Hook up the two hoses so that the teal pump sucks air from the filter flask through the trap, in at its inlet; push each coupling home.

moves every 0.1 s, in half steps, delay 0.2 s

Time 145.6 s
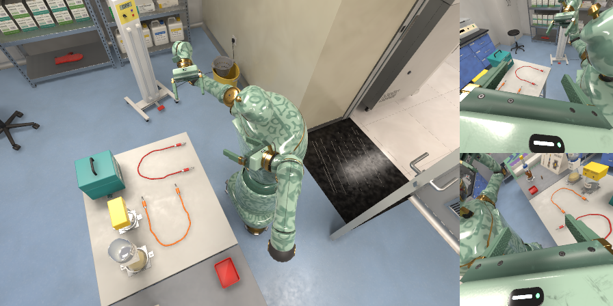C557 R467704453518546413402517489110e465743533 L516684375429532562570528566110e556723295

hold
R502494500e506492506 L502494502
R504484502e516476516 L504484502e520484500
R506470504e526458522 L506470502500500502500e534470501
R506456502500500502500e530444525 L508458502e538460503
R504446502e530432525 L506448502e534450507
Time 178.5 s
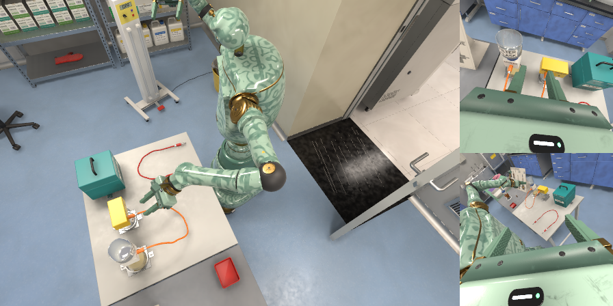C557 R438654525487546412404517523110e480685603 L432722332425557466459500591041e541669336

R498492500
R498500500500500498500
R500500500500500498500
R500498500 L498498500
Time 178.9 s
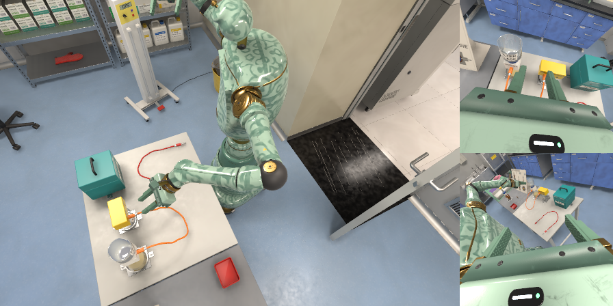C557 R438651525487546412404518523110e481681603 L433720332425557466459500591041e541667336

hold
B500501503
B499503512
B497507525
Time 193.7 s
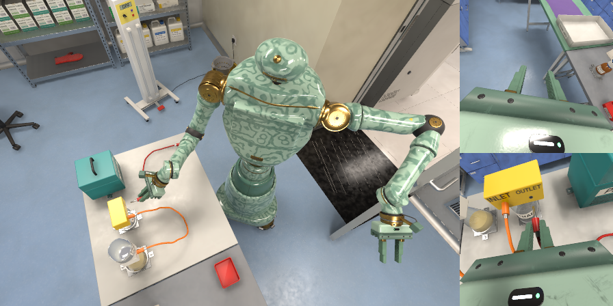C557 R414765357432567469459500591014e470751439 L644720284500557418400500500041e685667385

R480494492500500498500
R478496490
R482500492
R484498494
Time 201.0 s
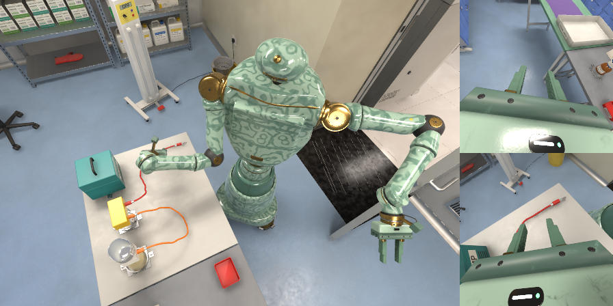C557 R429760421504566575600500494040e494742398 L644720284500557418400500500041e685667385

R513510538500540500500
R513512536500540500500
R515514536500540500500
R515514536500540500500e468480481
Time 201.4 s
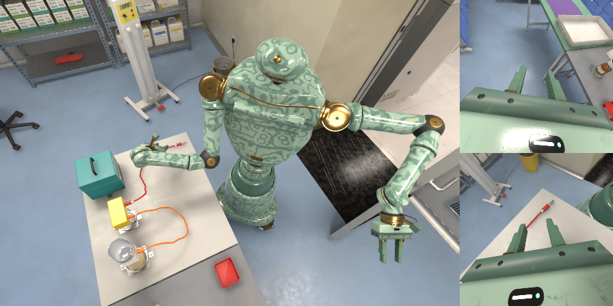C557 R431762428523566571595500469040e489739393 L644720284500557418400500500041e685667385

R513514534500538500500e464478481
R513514532500538500500
R513516530500540500500
R511518530500540500500
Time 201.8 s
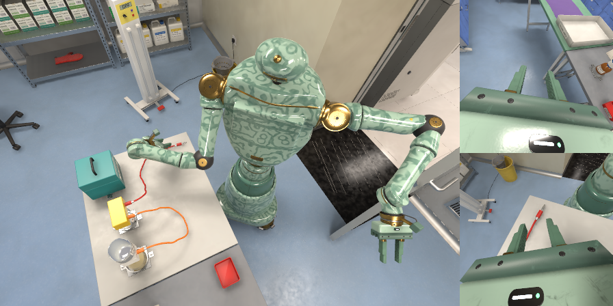C557 R435766435543566562582500443040e482735390 L644720284500557418400500500041e685667385

R511520530500540500500
R511520530500540500500
R511522526500540500500
R512524524500538500500
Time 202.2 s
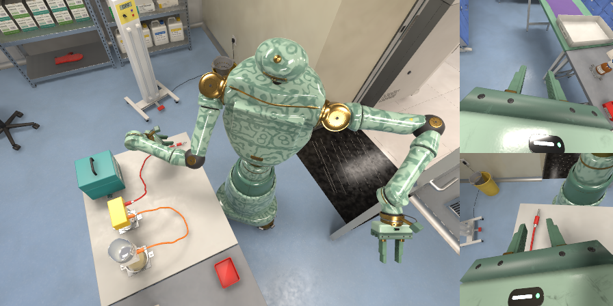C557 R437770442559566547562500421040e472732390 L644720284500557418400500500041e685667385

R512528524500538500500
R512532522498534500500
R510538520498524500500
R508538516500512500500
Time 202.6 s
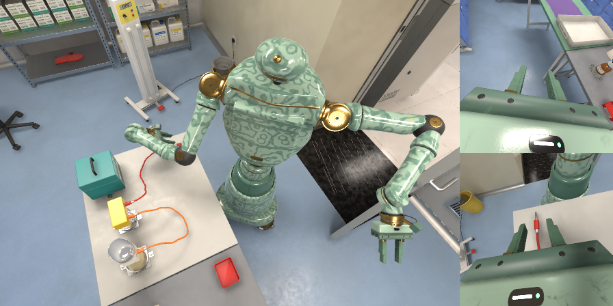C557 R440777447571565527536500407040e462730394 L644720284500557418400500500041e685667385

R506524508
R502508502
hold
hold
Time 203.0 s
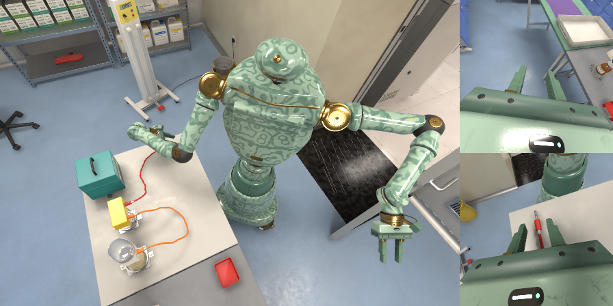C557 R441781448571565525533500406040e461732397 L644720284500557418400500500041e685667385

R508516504500498500497
R516534508500498500492
R518540508500498500500
R514534506500498502496
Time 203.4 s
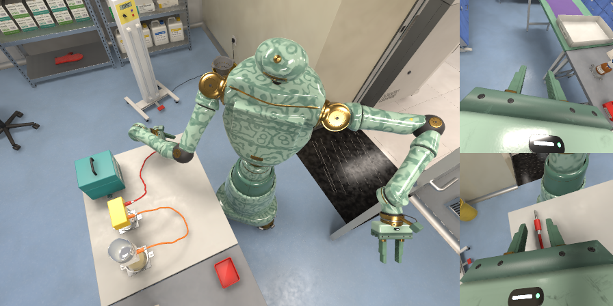C557 R443785449571565526534500406032e463733398 L644720284500557418400500500041e685667385

R508528504
R504522502
R502512502
hold
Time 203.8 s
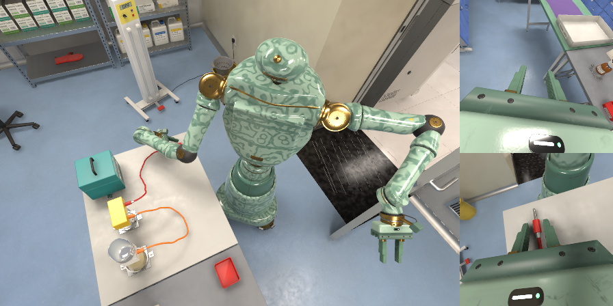C557 R445791450571566526535500406028e465736400 L644720284500557418400500500041e685667385

hold
R500498500500500500495
hold
R500500500
hold
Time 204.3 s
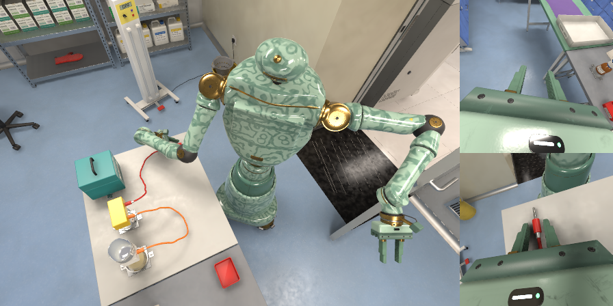C557 R445791450571566526535500406023e466736400 L644720284500557418400500500041e685667385

R500500500500500500477
hold
hold
hold
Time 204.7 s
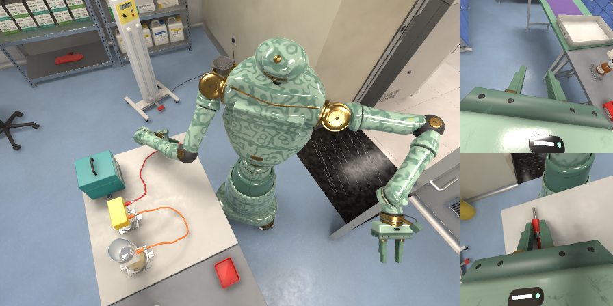C557 R445792450571566526535500406015e466736400 L644720284500557418400500500041e685667385

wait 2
Re504506506
Re508512512
Re510514512
R500486500500498500500
R496466500500496500500
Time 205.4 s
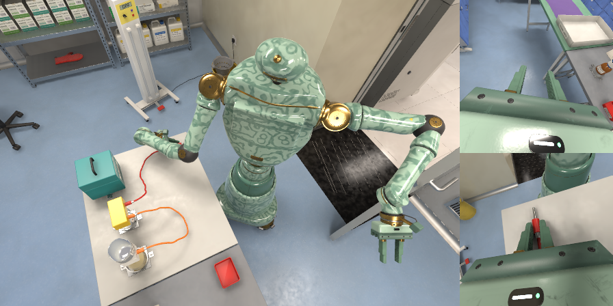C557 R445792450571566527535500406015e467738401 L644720284500557418400500500041e685667385

R494460500498486504500
R492464500496472506500
R490472500496462508500
R486476500496460508500
